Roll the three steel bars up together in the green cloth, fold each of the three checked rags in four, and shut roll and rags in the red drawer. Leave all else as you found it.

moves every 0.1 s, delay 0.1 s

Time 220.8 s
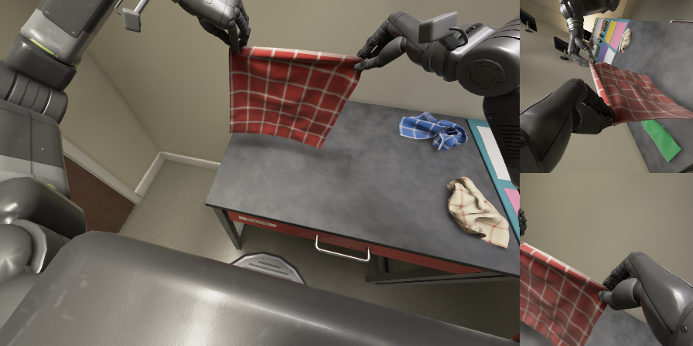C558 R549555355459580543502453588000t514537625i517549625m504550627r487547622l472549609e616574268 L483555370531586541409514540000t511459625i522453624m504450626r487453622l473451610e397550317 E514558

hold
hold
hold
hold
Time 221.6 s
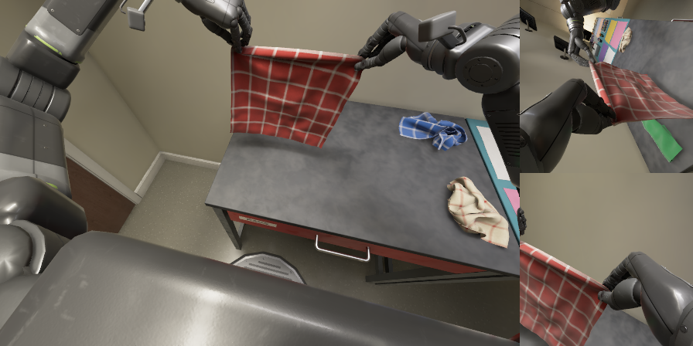C558 R551556357460581543501454589000t514537625i517549625m504550627r487547622l472549609e616574268 L485556373531586540409515540000t511459625i522453624m504450626r487453622l473451610e399550318 E514558

R513510523500501498500 L512510523
R511511521501501498500 L511511522498499501500
R510512519501501498500 L508513519
R508514517500501498500 L507514518498499501500
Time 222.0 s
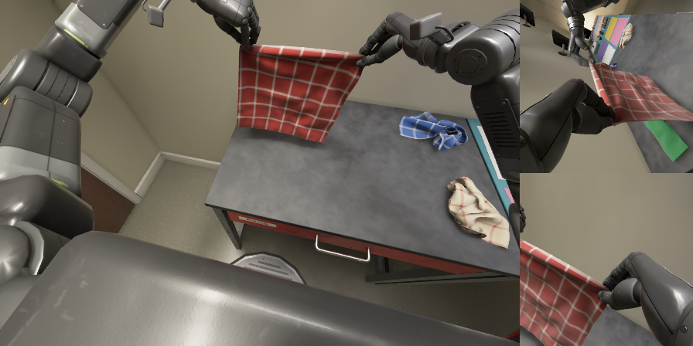C559 R555560366462582544501453588000t514537625i517549625m504550627r487547622l472549609e614574270 L489560381530587538409515539000t511459625i522453624m504450626r487453622l473451610e406550322 E514558

R507517517497501499500 L506517517500499502500
R505521516496501500500 L506521516501499503500
R503523512495500500500 L503523512502498504500
R502523506495500500500e498503501 L501523506
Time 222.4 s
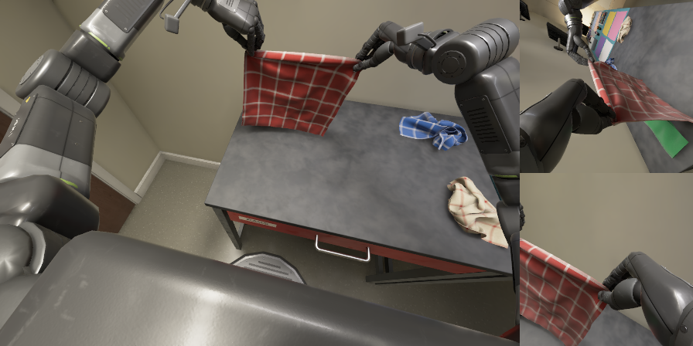C559 R557567373463584541502457590000t514537625i517549625m504550627r487547622l472549609e612575272 L491567388528588538408512538000t511459625i522453624m504450626r487453622l473451610e412551325 E514558

R500520496e502504495 L498521496501499502500
R498519487498501500500 L497520487
R495518479498500500500 L495518479501499501500
R495518475498500500500 L494518475
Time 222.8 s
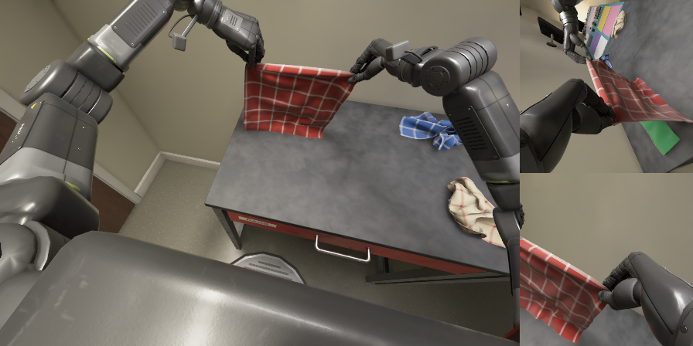C559 R557575371463585537502461592000t514537625i517549625m504550627r487547622l472549609e612577270 L491575387525589539408510537000t511459625i522453624m504450626r487453622l473451610e411555324 E514558

R494518475498500500500 L493518474500499501500e478507488
R495518476498500500500 L494518476
R495518478498500500500 L495518477500500501500
R496518479498500500500 L495518478
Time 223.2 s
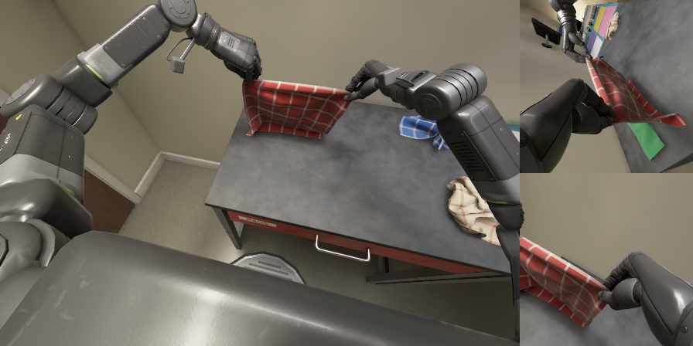C558 R555583362464586535502463593000t514537625i517550625m504550627r487547622l472549609e614581264 L489582378524589540407509536000t511459625i522453624m504450626r487453622l473451610e403558319 E514558

R496518479497500500500 L495518478500500501500
R496517479497500500500 L494518478
R496517478497500500500 L494518478500499501500
R495518478497500500500 L495518478
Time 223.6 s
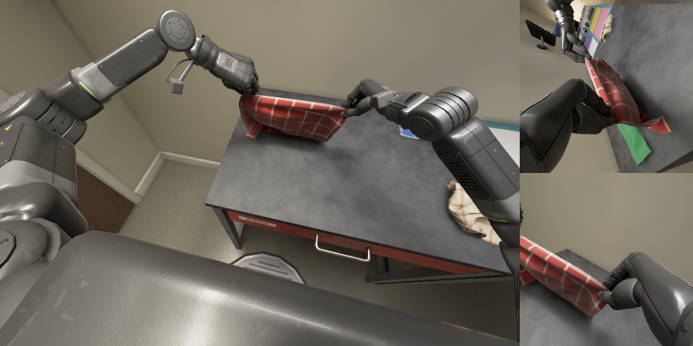C558 R553590355464587532502466594000t514537625i517550625m504550627r487547622l472549609e616584259 L487590370523589540407508536000t511459625i522453624m504450626r487453622l473451610e397561315 E514558

R496518479497500500500 L495518478
R496518479497499500500 L495518477500500501500
R495517479498499500500 L495517478
R495517478497500500500 L494517478
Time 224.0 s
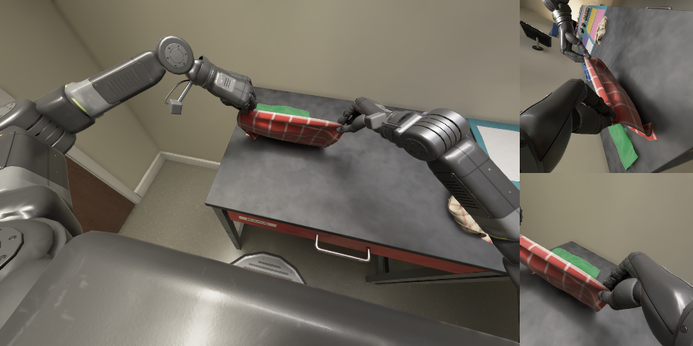C558 R552597347463588529502469595000t514537625i517550625m504550627r487547622l472549609e617587253 L485597363522589540407507535000t511459625i522453624m504450626r487453622l473451610e392563310 E514558

R495517478 L494517477500500501500
R495517477497500500500 L494517477e486498487
R495517477 L495517476500499501500
R496516477497500500500 L495516477
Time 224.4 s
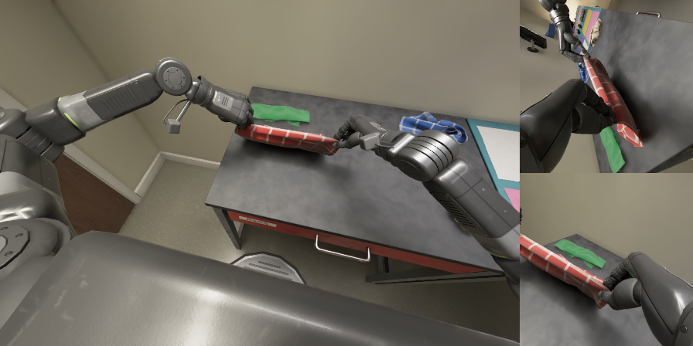C558 R550604339463589526502472596000t514538625i517550625m504550627r487547622l472549609e618590247 L483604355521589540407506535000t511459625i522453624m504450626r487453622l473451610e387565306 E514558

R496516478497500500500 L495516477
R495516478 L494516477501500501500
R495516478498499500500 L494516477
R495515478497499500500 L494516476
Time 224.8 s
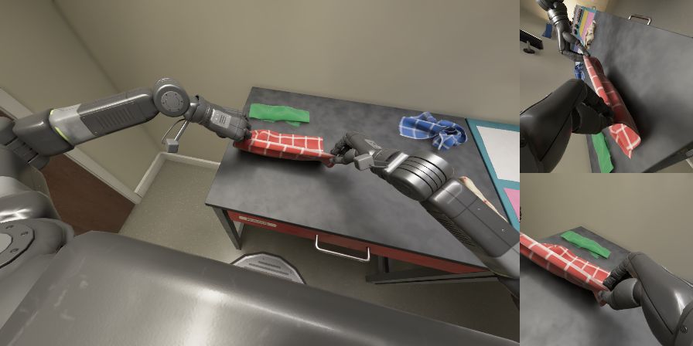C558 R548610331464590524502475597000t514538625i517550625m504550627r487547622l472549609e619591241 L481610347520589541406505534000t511459625i522453625m504450626r487453622l473451610e383565301 E514558

R496514479497500500500 L495514478
R496513481e503499488 L495513480
R497511484498500500500e503499489 L496510485
R498507489 L497507489
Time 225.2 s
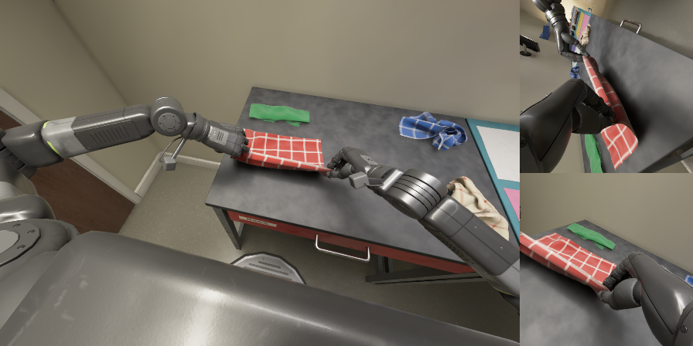C558 R546616323464591521502478598000t514538625i517550625m504550627r487547622l472549609e619592236 L480616339520589542406504534000t511459625i522453625m504450626r487453622l473451610e380565297 E514558

R499504494 L498504494
L499501497
hold
hold
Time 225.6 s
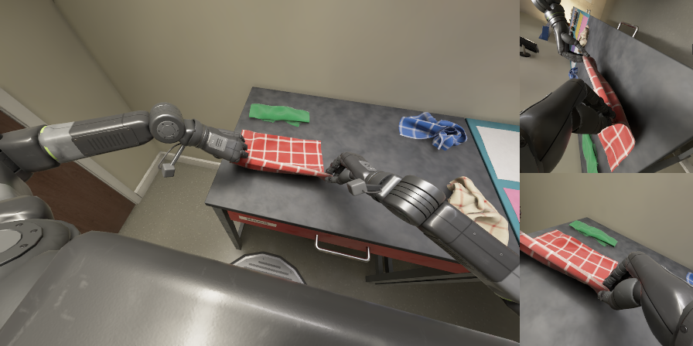C558 R545618321464591520502479598000t514538625i517550625m504550627r487547622l472549609e620592234 L479618337520589542406504534000t511459625i522453625m504450626r487453622l473451610e379565295 E514558

hold
R501499499
R501495501 L501497502499499501500
R501489504501500500500 L502493504
R501481508503500500500 L504488508498498500500
R501473511504500500500 L505484511497497499500
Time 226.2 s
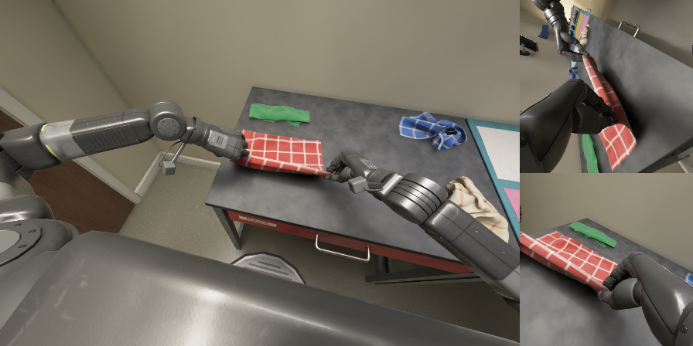C558 R546615322464591521502479598000t514538625i517550625m504550627r487547622l472549609e620592235 L479616338519589541406504534000t511459625i522453624m504450626r487453622l473451610e379565296 E514558

R501469513504500500500 L507481513496496499500
R501466514505500500500 L508481513496496500500
R500466513505500500500 L509482512495496500500t506481493i498507497m500504498r500497500l499497500
R500466512505500500500 L509484511495496499500t504499498i500489503m499490500r500490501l497485502
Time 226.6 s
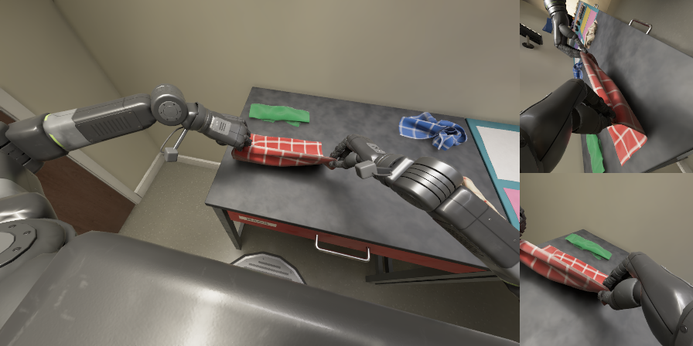C558 R546604327464590526502473596000t514538625i517550625m504550627r487547622l472549609e620590240 L482610342517591537404507529000t511459625i522453624m504450626r487453622l473451610e382565299 E514558

R499466511505499500500 L509485510494495499500t504520500i500475502m500476500r499474501l498472501
R498467511505499501500 L509486510493494499500t504527500i500471501m500471500r499474500l500472500
R497466510505499501500 L510487510491493499500t502527500i500474498m501480500r501476499
R497466510505499500500 L510488509490492499500t500514499i500486498m500491499r501488499l502491498
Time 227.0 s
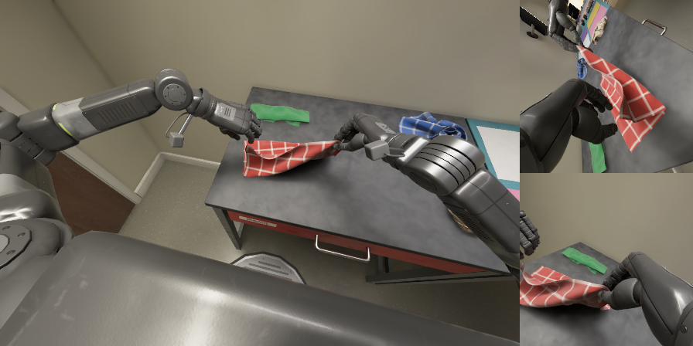C558 R545591332463587531501467594000t514538625i517550625m504550627r487547622l472549609e620588246 L485604346516594531403510521037t515479625i521429627m504425626r486428623l471423611e385565304 E514558

R497465510506499500500e500489519 L511489508489492499500
R496465510506499500500 L512489507490492499500t500501500l501498499
R496467508506499500500 L512490506490492499500
R496469507505498500500 L511491505491492499500e511496510
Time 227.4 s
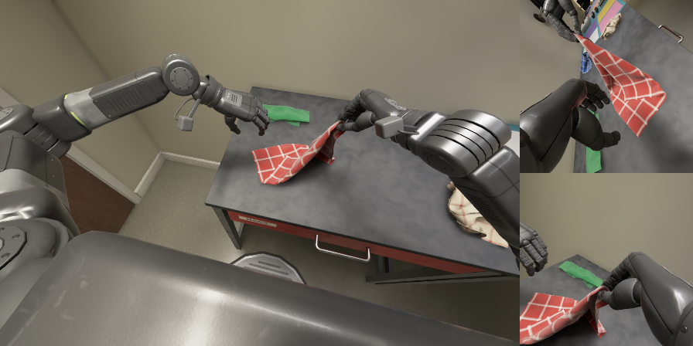C558 R544579336463585537500460592000t514538625i517550625m504550627r487547622l472549609e619584253 L489601349515597519401514510052t515487624i521420625m504420625r487419622l472418609e390564308 E514558

R496474505504499500500 L509493505492493499500
R497479504504499500500 L507495503495495500500
R497486502 L505497501497497500500
hold
